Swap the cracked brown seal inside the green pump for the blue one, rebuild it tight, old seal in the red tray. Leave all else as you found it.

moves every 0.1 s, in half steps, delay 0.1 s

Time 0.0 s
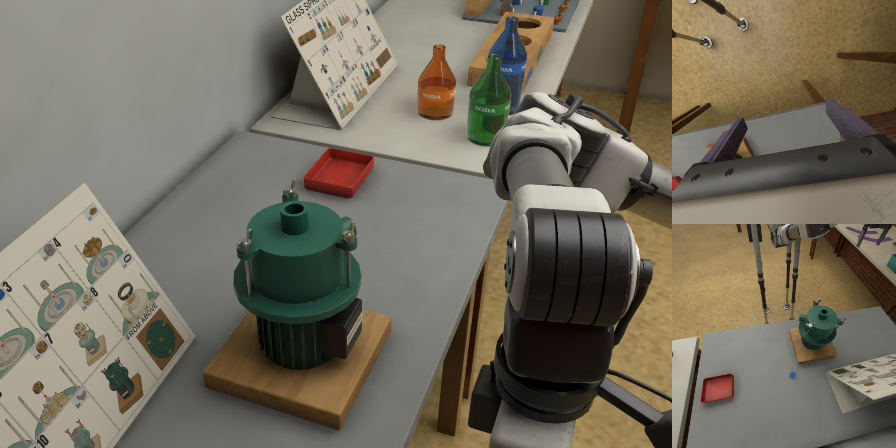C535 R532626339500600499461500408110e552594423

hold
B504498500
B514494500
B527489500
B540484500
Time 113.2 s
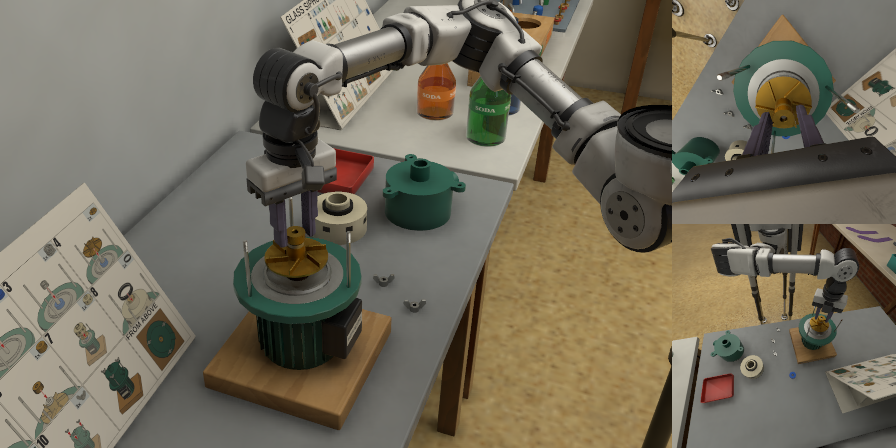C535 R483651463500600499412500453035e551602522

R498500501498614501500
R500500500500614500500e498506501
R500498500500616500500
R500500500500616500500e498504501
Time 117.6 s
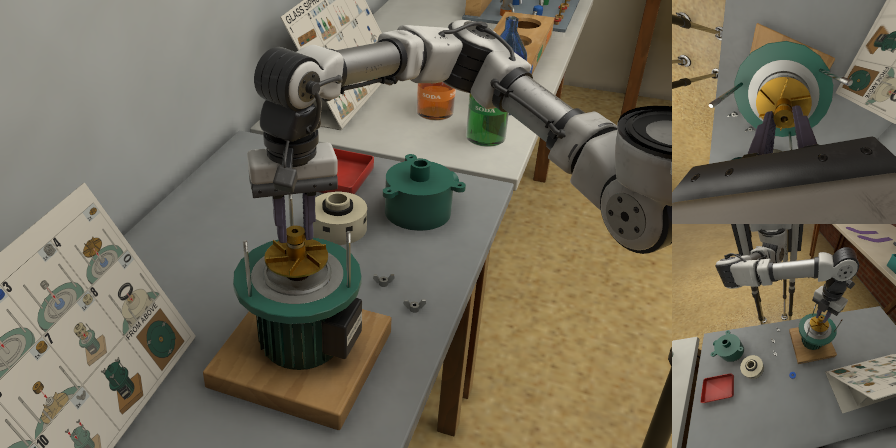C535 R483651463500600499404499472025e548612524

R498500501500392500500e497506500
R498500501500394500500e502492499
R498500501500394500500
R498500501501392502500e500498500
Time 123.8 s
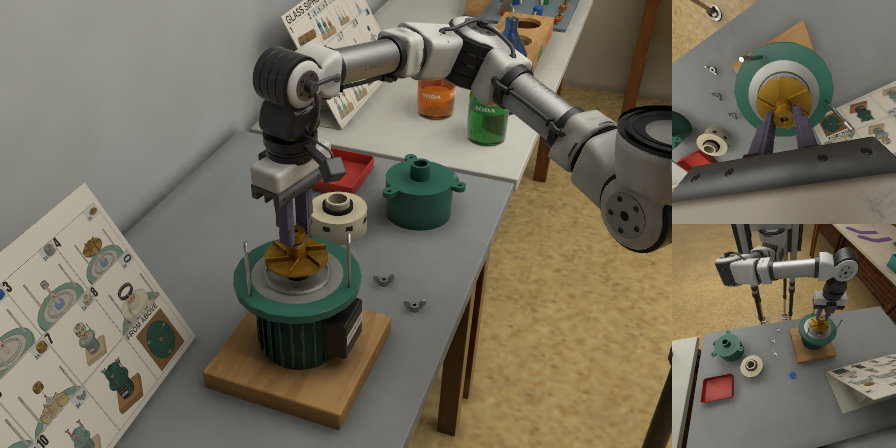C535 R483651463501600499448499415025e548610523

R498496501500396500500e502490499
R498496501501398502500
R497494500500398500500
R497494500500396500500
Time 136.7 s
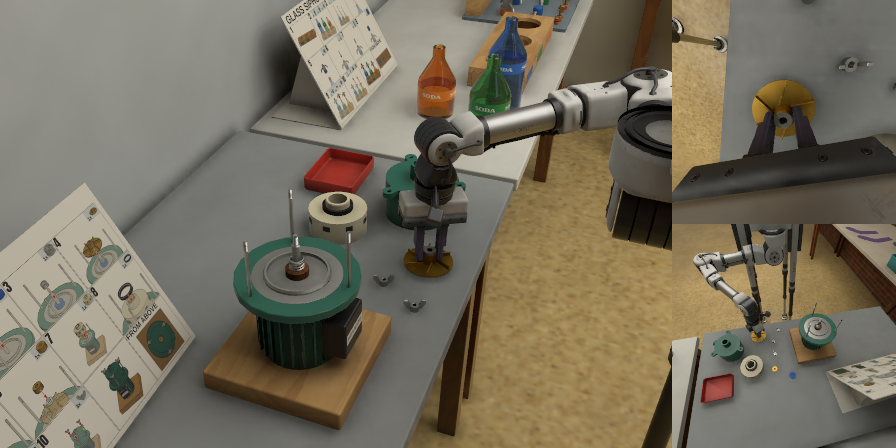C535 R539706522499600500401499487025e628637538

R500502500
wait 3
R500500500500500500515
hold
hold
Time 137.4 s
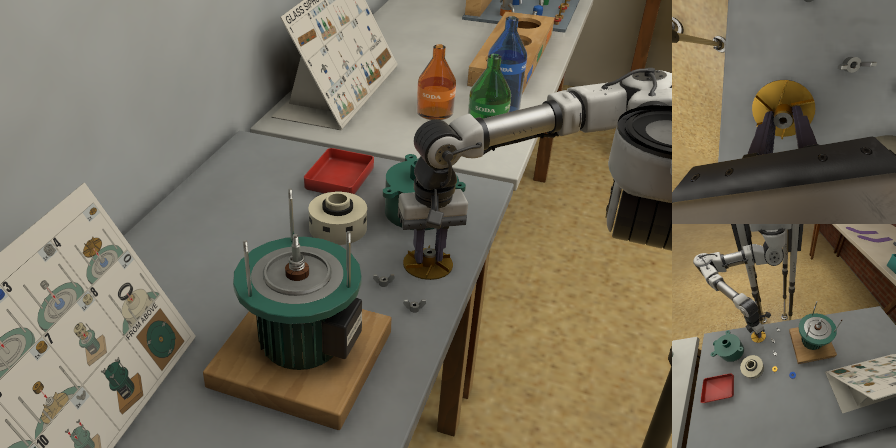C535 R539707522499600500401499487027e627638538

hold
hold
hold
R500482500
R500460500
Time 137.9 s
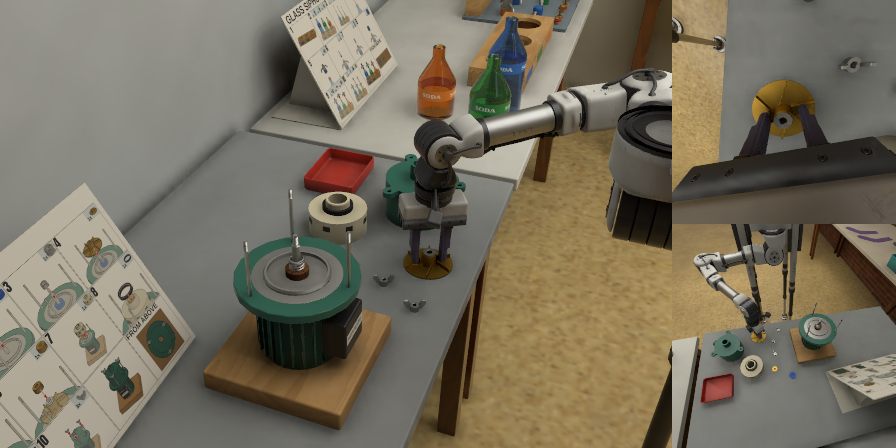C535 R539707522499600500401499487040e627638538

R500434500e503472500
R500414500500500500504
R501400502
R501392502
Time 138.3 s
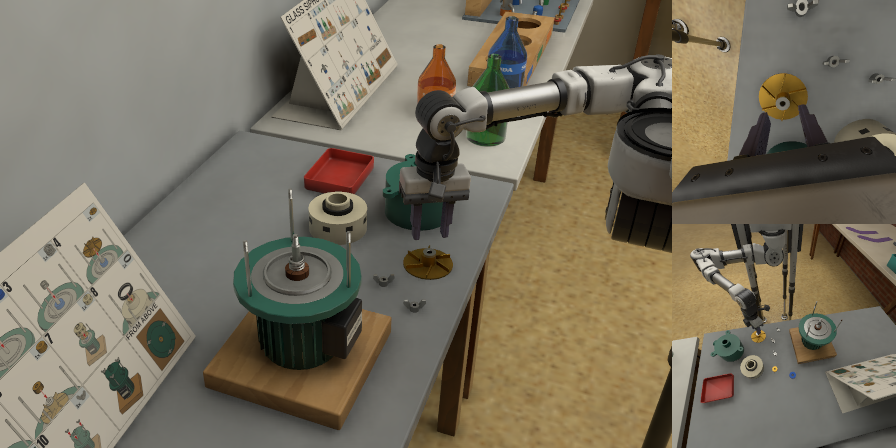C535 R538691522499600500401499487040e628632537

R501392502
R500392500
R498392501
R495392496
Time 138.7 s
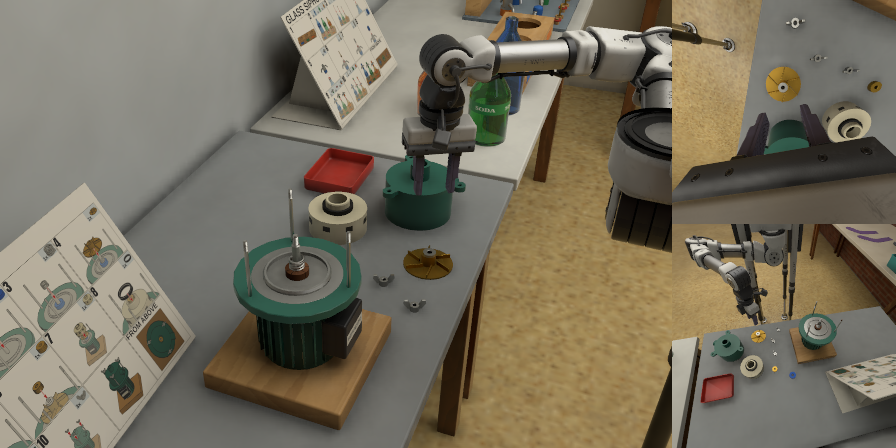C535 R539668522499600500401499487044e628620536

R485396486
R472404473
R455422454
R441442439
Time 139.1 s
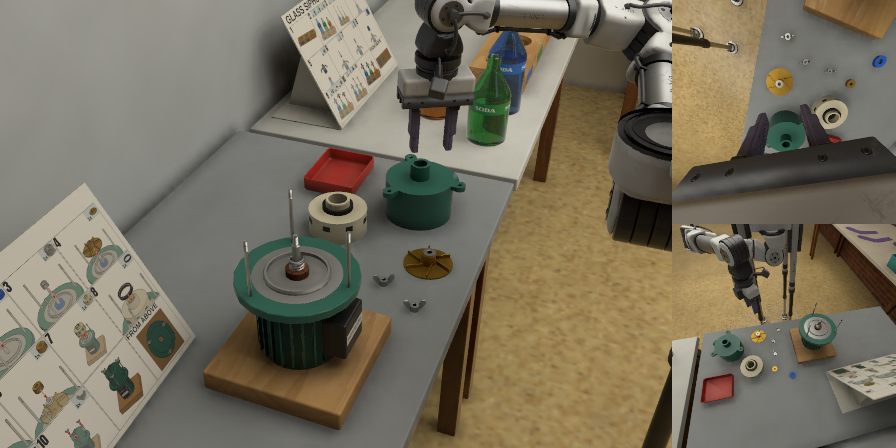C535 R534646518499600500401499487044e623609535

R433468428
R427486423
R425496421
R424500419
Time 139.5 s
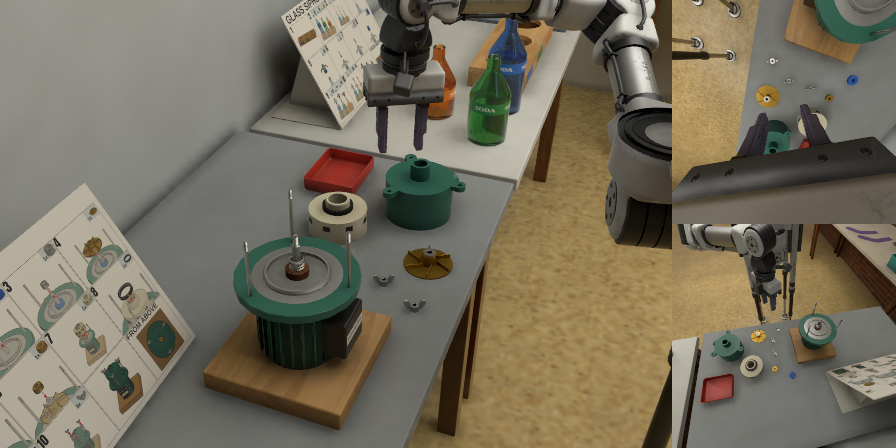C535 R520640502499600500401499487044e606599536

R427500420
R425500421e392502489
R425500421e388510484
R424502419
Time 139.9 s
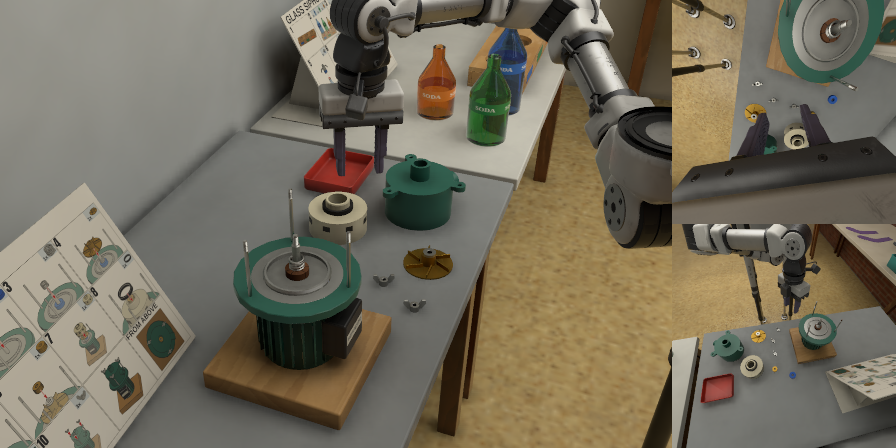C535 R504640485500600500401500487044e583596533

R427502420
R428502421e403504458
R435512431e408526464
R448524444e427528470
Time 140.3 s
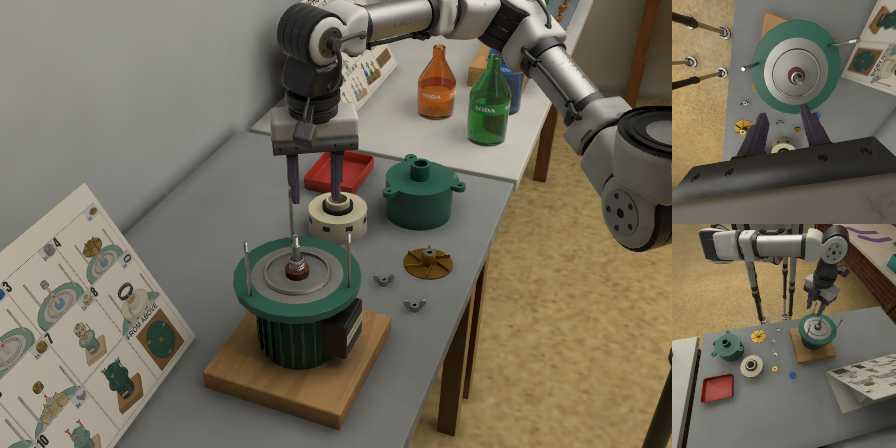C535 R488640468500600500401499487044e561596525

R470532467
R489532488
R498522501
R501508502
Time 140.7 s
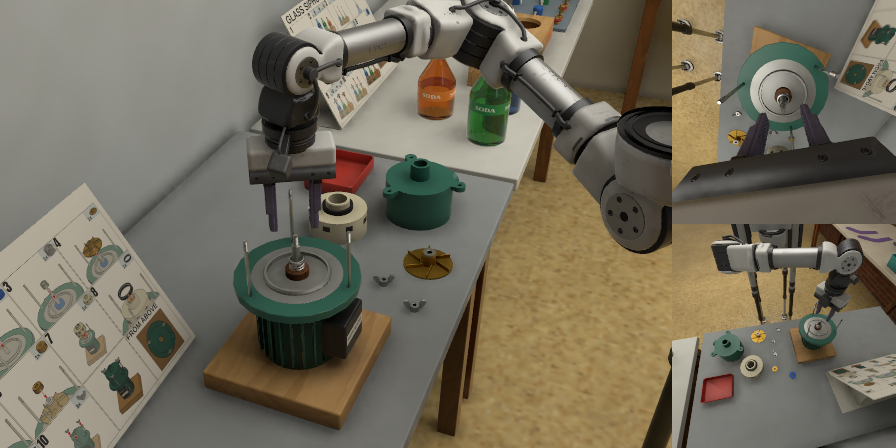C535 R483647463499600500401499487044e551600521

hold
hold
hold
R500512500
R500526500
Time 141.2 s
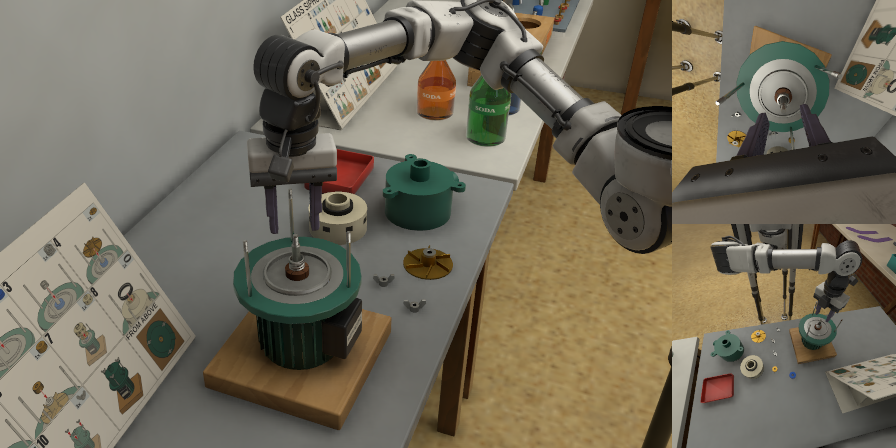C535 R483647463499600499401499487044e551601522

R500538500
R500544500
R502548499
R500548500
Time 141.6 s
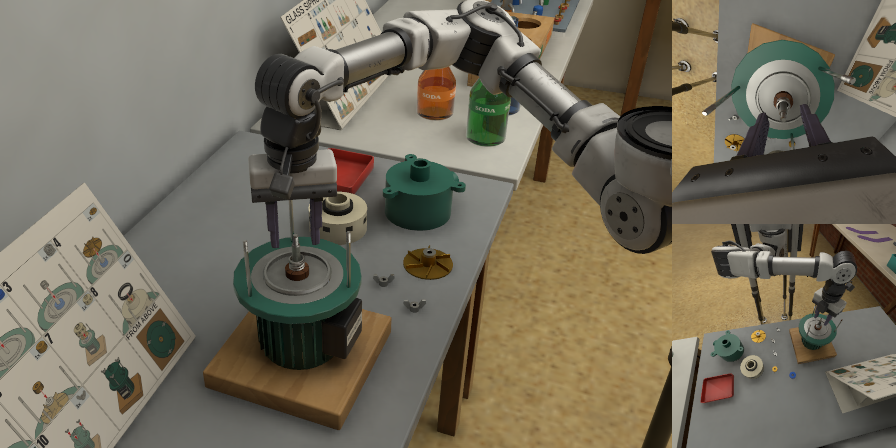C535 R483654463499600500401499487044e551604523

R500540500
R500528500
R502514499
hold
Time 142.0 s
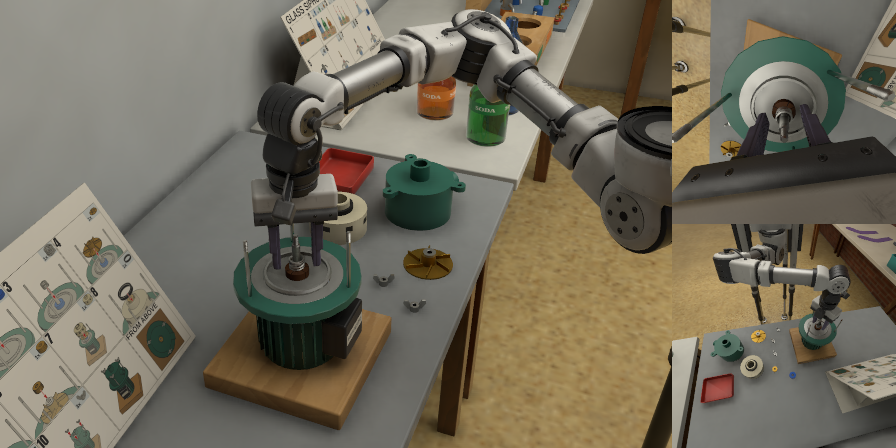C535 R483663463499600500401499487044e550608524

hold
R498500501500500500460
R498500501500500500460
R500500500500500500460
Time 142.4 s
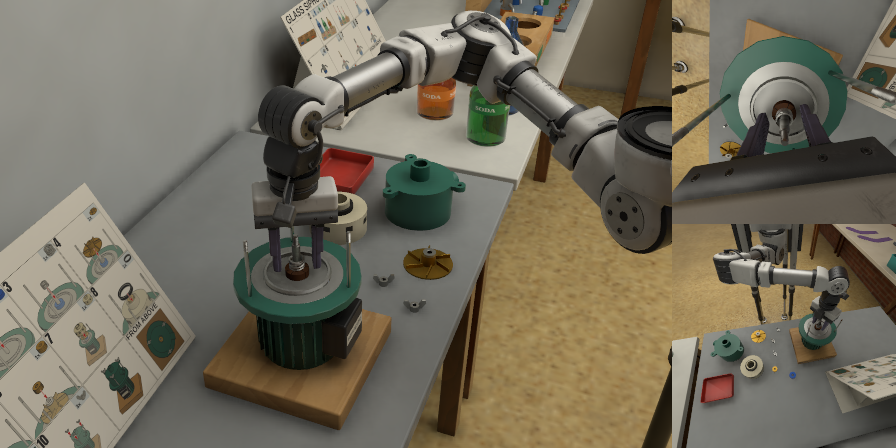C535 R483663463499600500401499487044e550608524

R500500500500500500460
R500500500500500500473
hold
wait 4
R500482500
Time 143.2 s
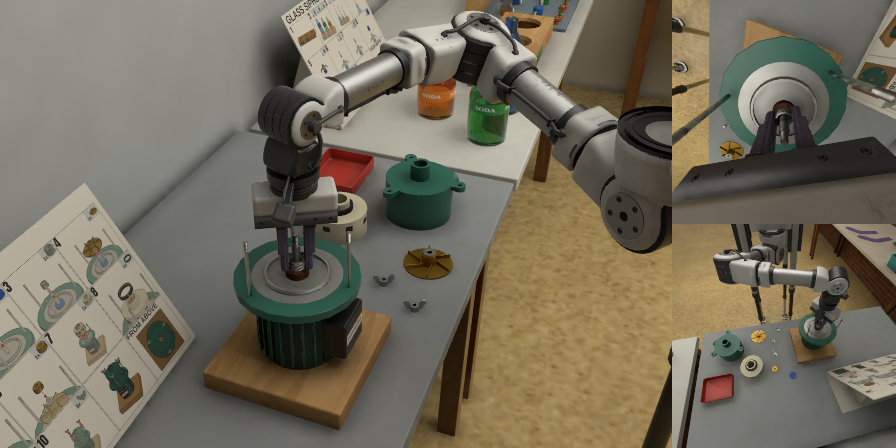C535 R483663463499600500401499487022e550608524

R500460500
R500432500
R501414504
R506408515
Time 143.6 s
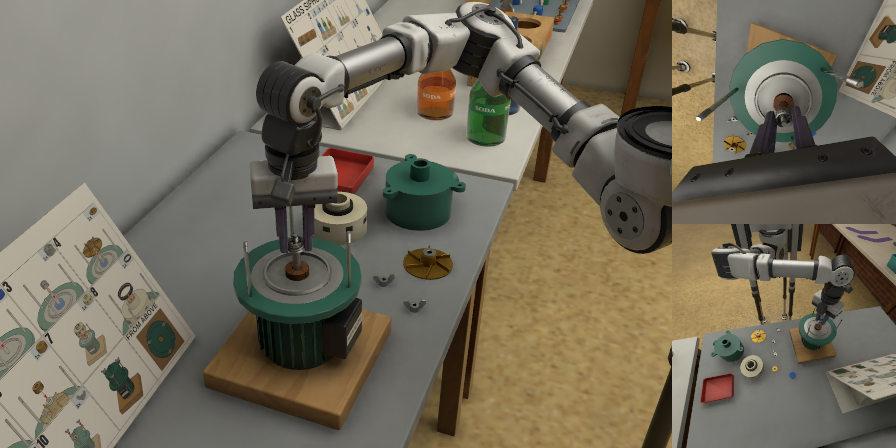C535 R483653463499600499401499487022e551605523

R515420534
R530452563
R541484587
R546502598
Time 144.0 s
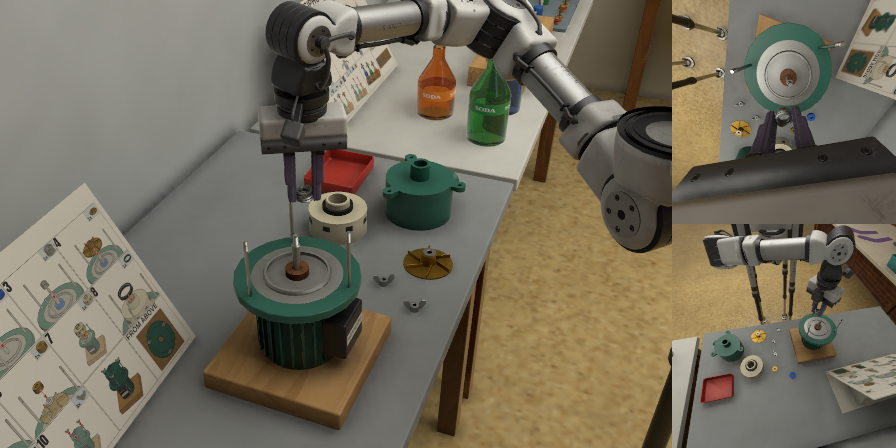C535 R488639472499600499401499487022e557599525

R547504599
R548502597
R546502598
R546502598
